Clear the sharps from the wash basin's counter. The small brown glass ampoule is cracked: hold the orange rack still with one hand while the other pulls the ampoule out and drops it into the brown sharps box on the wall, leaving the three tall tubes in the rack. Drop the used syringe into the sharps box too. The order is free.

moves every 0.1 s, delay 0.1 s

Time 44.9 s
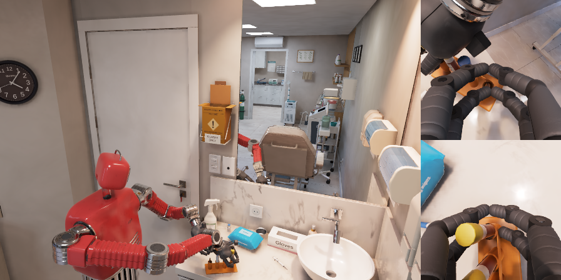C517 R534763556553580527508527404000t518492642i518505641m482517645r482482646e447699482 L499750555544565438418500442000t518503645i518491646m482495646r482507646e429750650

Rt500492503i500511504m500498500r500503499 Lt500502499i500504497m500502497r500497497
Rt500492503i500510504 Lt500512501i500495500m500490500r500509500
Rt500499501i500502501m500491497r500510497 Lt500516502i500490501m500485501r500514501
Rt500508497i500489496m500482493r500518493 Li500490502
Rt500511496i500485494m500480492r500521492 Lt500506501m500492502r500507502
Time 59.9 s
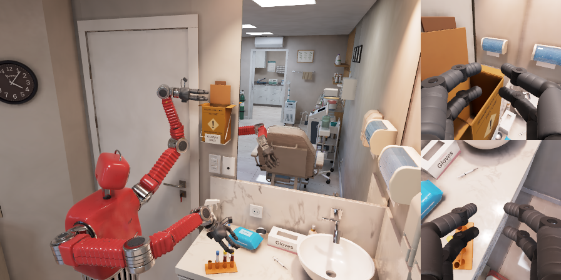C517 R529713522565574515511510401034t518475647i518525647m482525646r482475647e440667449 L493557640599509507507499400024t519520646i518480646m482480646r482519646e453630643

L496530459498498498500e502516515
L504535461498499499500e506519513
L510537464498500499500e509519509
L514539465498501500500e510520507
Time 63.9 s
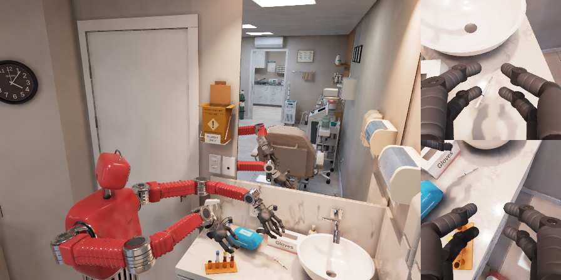C517 R529713522565574515511510401034t518475647i518525647m482525646r482475647e440667449 L593731565557571459443499418024t519520646i518480646m482480646r482519646e487692628

L505539505501502500500
L503529501
L501521500
L500511500
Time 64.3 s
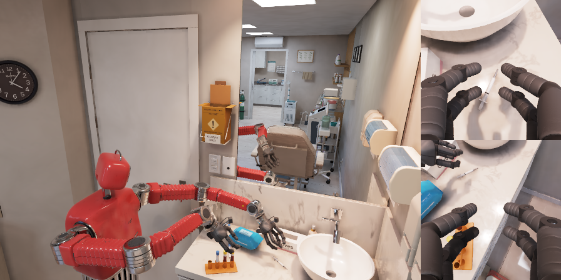C517 R529713522565574515511510401034t518475647i518525647m482525646r482475647e440667449 L596748566555571457439499421024t519520646i518480646m482480646r482519646e488699624

hold
hold
hold
hold
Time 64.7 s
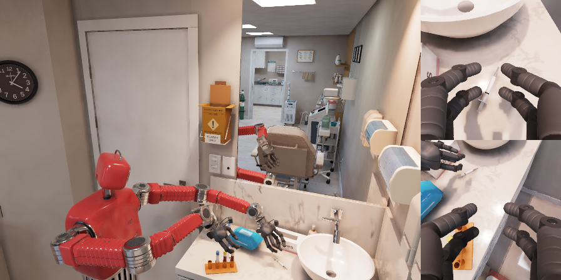C517 R529713522565574515511510401034t518475647i518525647m482525646r482475647e440667449 L596752566556571457439499420024t519520646i518480646m482480646r482519646e488700623

L500498500
hold
hold
hold
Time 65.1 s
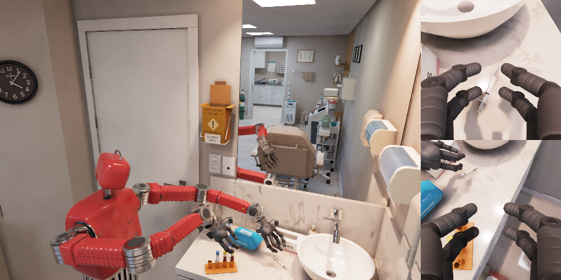C517 R529713522565574515511510401034t518475647i518525647m482525646r482475647e440667449 L596752566556571457439500420024t519520646i518480646m482480646r482519646e488700623

L502510499
L505523497500501499500
L506532495
L506531497
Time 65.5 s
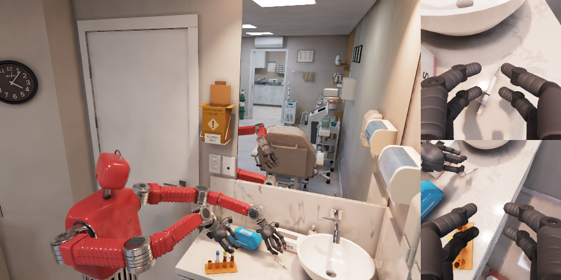C517 R529713522565574515511510401034t518475647i518525647m482525646r482475647e440667449 L597757565556571457439500421024t519520646i518480646m482480646r482519646e488703619

L504526498
L502520498
L500513499
L500507500
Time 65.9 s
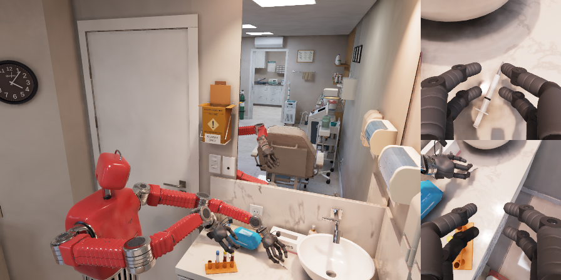C517 R529713522565574515511510401034t518475647i518525647m482525646r482475647e440667449 L600769564556571457439500421024t519520646i518480646m482480646r482519646e489709610

L500502501
Lm500499501r500501501
hold
hold
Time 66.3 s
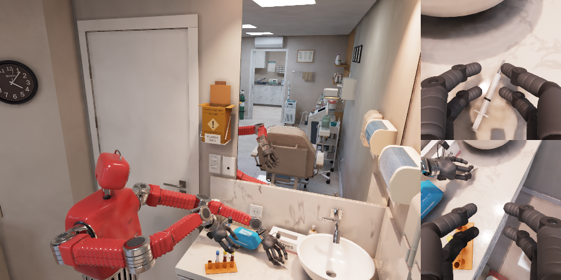C517 R529713522565574515511510401034t518475647i518525647m482525646r482475647e440667449 L600771564556571457439500421024t519520646i518480646m482480646r482520646e489710609

L499500500m500499501
L499499500t500499500i500501500m500500501r500499501
Lt500496500i500505500m500504500r500496500
Lm500505500r500495500
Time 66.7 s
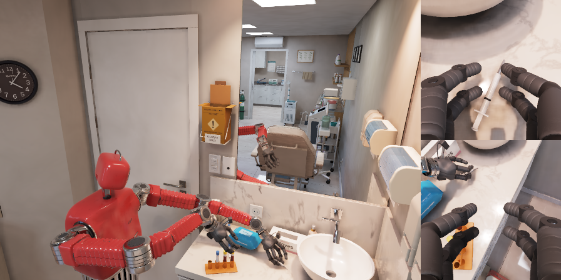C517 R529713522565574515511510401034t518475647i518525647m482525646r482475647e440667449 L600771564556571457439500421024t519520646i518480646m482481646r482520646e489710609

Lt500496500i500505500m500505500r500495500
Lt500496500i500505500m500505500r500495500
Lt500496500i500505500m500505500r500495500
Lt500496500i500505500m500505500r500494500
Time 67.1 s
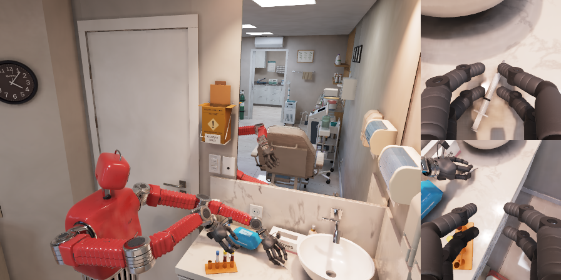C517 R529713522565574515511510401034t518475647i518525647m482525646r482475647e440667449 L600770564556571457439500421014t519515646i518485646m482485647r482516647e489710609

Lt500496500i500505500m500505500r500494500
Lt500496500i500505500m500501500r500498499
Lt500496500i500505500r500499499
Lt500496500i500505500
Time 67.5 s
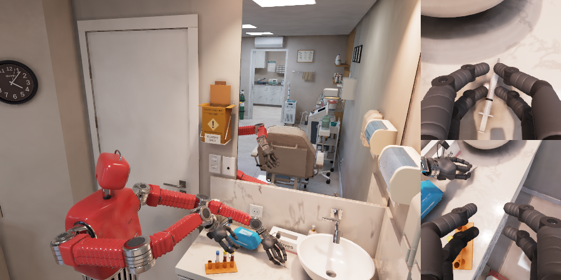C517 R529713522565574515511510401034t518475647i518525647m482525646r482475647e440667449 L600770564556571456439500421003t519510646i518491647m482489647r482513648e489710609

Lt500496501
L499499501t500499500i500502499m500503499r500497499
L499496501t500496497i500508495m500509496r500490496
L499492501t500498498i500505497m500506498r500493498
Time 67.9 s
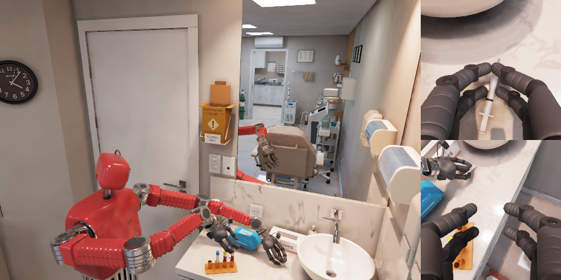C517 R529713522565574515511510401034t518475647i518525647m482525646r482475647e440667449 L600770564556571457439500421000t519507647i518493647m482489647r482514647e489710609

L499486500r500494498
L498481501
L497477501
L496476502
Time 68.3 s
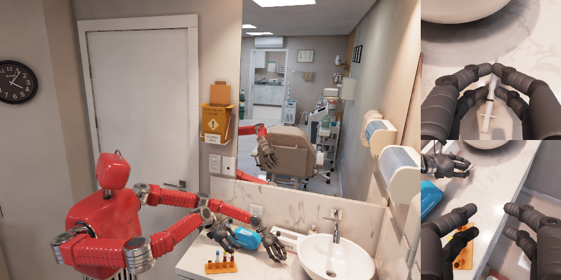C517 R529713522565574515511510401034t518475647i518525647m482525646r482475647e440667449 L600766564556571457439500421000t519508646i518495646m482490647r482513647e489708612

L495476501
L495479502
L497487501
hold
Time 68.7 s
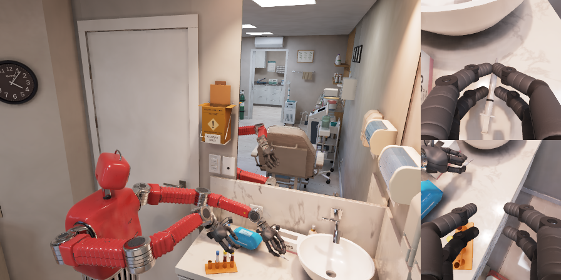C517 R529713522565574515511510401034t518475647i518525647m482525646r482475647e440667449 L598757565556571457439500421000t519508646i518495646m482490647r482513647e489703618

L499498499
hold
hold
hold
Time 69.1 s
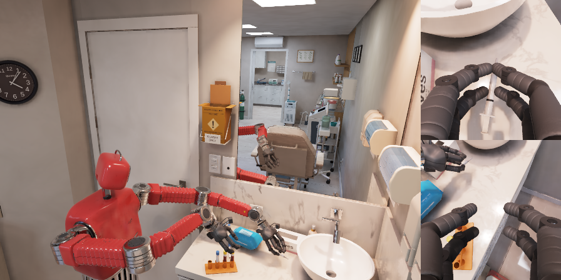C517 R529713522565574515511510401034t518475647i518525647m482525646r482475647e440667449 L598756565556571457439500421000t519508646i518495646m482490647r482513647e489703619

hold
L498490499
L497479498500499500500
L494468497501498501500
L490461496502497502500
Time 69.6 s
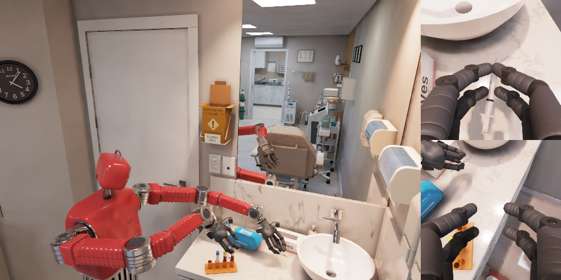C517 R529713522565574515511510401034t518475647i518525647m482525646r482475647e440667449 L597752564556571457439500421000t519508646i518495646m482490647r482513647e488701620

L484456493502496503500
L479452492501495503500
L475451491501494503500
L473451492501492503500
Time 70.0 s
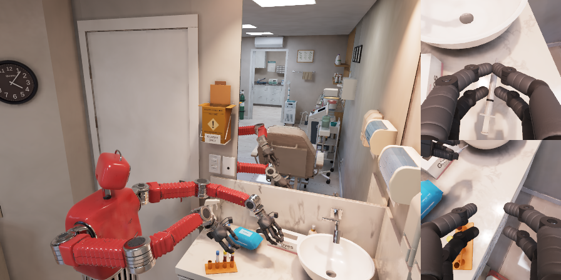C517 R529713522565574515511510401034t518475647i518525647m482525646r482475647e440667449 L591734561556574462444500417000t519508646i518495646m482490647r482513647e488691626

L471452493500492502500
L470455494499492501500e494479512
L469455495499492500500e493478513
L467455496499492499500
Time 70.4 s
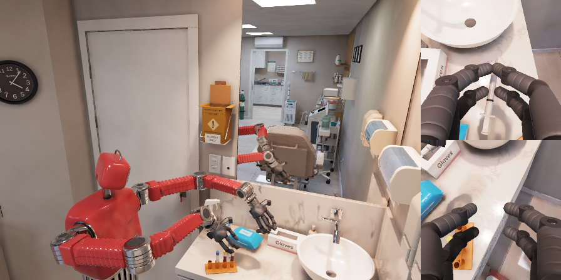C517 R529713522565574515511510401034t518475647i518525647m482525646r482475647e440667449 L579714559558575469454499411000t519508646i518495646m482490647r482513647e485681632

L467457497498493498500
L467454499498493496500
L466455501498492495500t500498499
L465456502497492494500
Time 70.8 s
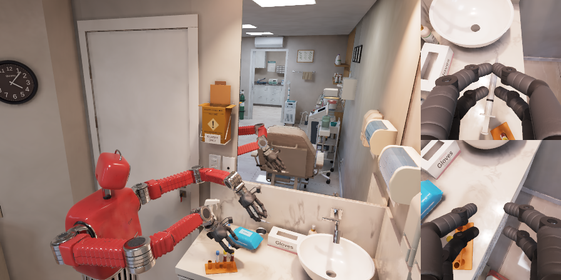C517 R529713522565574515511510401034t518475647i518525647m482525646r482475647e440667450 L566696558564572474465498406000t519508646i518495646m482490647r482513647e481674637

L466456503497493493500
L467456506498494492500
L467456508498494491500
L467457509497494491500
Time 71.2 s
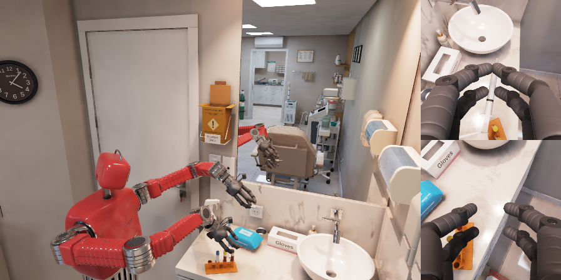C517 R529713522565574515511510401034t518475647i518525647m482525646r482475647e440667450 L552677559575563479475497403000t519508646i518495646m482490647r482513647e477669642

L468456510497494490500e490486508
L469456512498494489500e489484508
L470456514499495489500e490488508
L471457515499496489500e491490506
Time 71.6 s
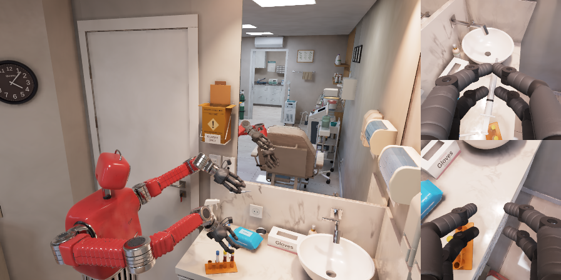C517 R529713522565574515511510401034t518475647i518525647m482525646r482475647e440667449 L538658564585550484483497401000t519508646i518495646m482490647r482513647e473664646

L472456517498496489500e490490507
L473456518498496489500
L474456519499496489500
L476456521500496489500
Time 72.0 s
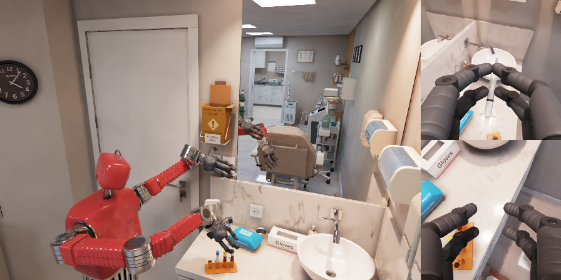C517 R529713522565574515511510401034t518475647i518525647m482525646r482475647e440667449 L527639571593535488489496401000t519508646i518495646m482490647r482513647e469659649

L477456522500497489500
L478456523500497489500
L480456524500497490500
L482455525500498490500e488492507
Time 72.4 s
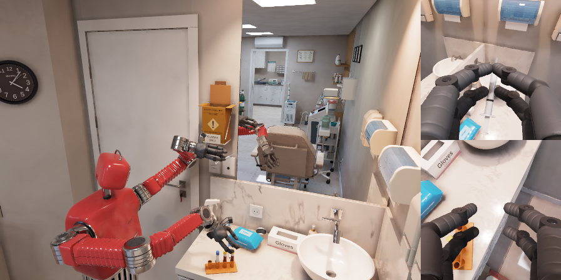C517 R529713522565574515511510401034t518475647i518525647m482525646r482475647e440667449 L517620581598519493493497400000t519508646i518495646m482490647r482513647e465656652

L483456526500498491500e488492507
L484457528500498492500
L486457528500498493500
L487456529500497493500
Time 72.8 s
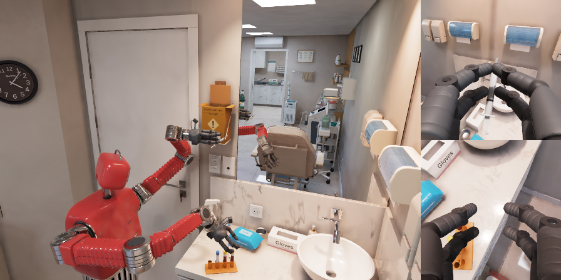C517 R529713522565574515511510401034t518475647i518525647m482525646r482475647e440667449 L510601592600506495496498400000t519508646i518495646m482490647r482513647e460653655

L489456529500497494500
L490456531501498495500
L492457532501498496500
L493458534500497497500
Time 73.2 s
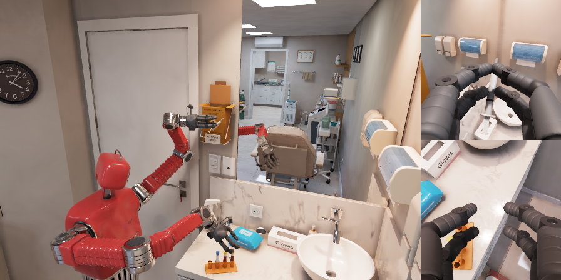C517 R529713522565574515511510401034t518475647i518525647m482525646r482475647e440667449 L506582605600498499499499400000t519508646i518495646m482490647r482513647e458648654

L495459534500497499500e491483496
L497458536501497500500
L499461537501496501500
L501464539500495502500
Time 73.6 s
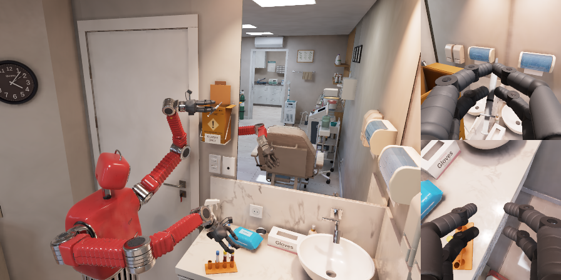C517 R529713522565574515511510401034t518475647i518525647m482525646r482475647e440667449 L504564621600497502502500400000t519508646i518495646m482490647r482513647e454640652

L504467542500495504500
L505473544500494505500
L506486542499494505500
L506498537499494505500
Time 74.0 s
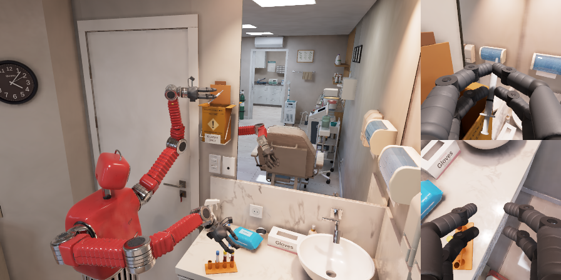C517 R529713522565574515511510401034t518475647i518525647m482525646r482475647e440667449 L506551639600503509509500400000t519508646i518495646m482490647r482513647e449629646

L504509528500495504500
L501514519500497503500
L498514512500498501500
L497511507
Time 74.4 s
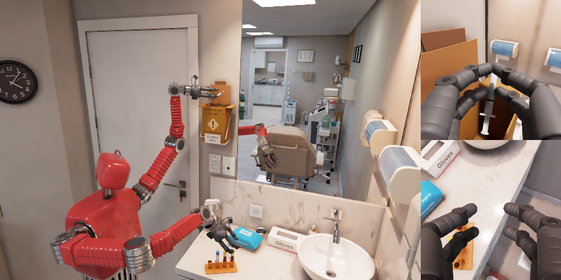C517 R529713522565574515511510401034t518475647i518525647m482525646r482475647e440667449 L508554651598510515515500401000t519508646i518495646m482490647r482513647e448629647

L498506504
L499501501
hold
hold
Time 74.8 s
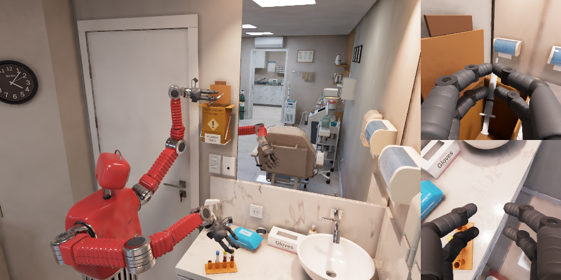C517 R529713522565574515511510401034t518475647i518525647m482525646r482475647e440667449 L508557653598510516516500401000t519508646i518495646m482490647r482513647e448633650

hold
Lt500499499i500502499m500504498r500495498
Lt500505500i500495500m500498499r500500499
Lt500512501i500487501m500492500r500506500
Lt500513501i500485501m500489501r500508500
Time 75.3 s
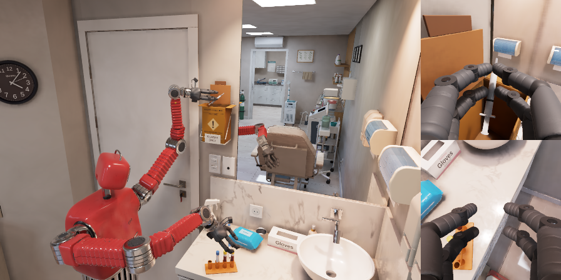C517 R529713522565574515511510401034t518475647i518525647m482525646r482475647e440667449 L508557653598510516516500401001t519510646i518493646m482489646r482513646e448633650

Lr500508500
Li500493500m500494500
Lm500498500r500502500
hold
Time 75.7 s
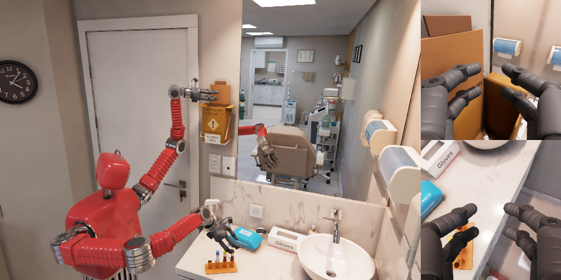C517 R529713522565574515511510401034t518475647i518525647m482525646r482475647e440667449 L508557653598510516516500401026t519521647i518479647m482479647r482521646e448633650

hold
hold
L494497492
L488495483
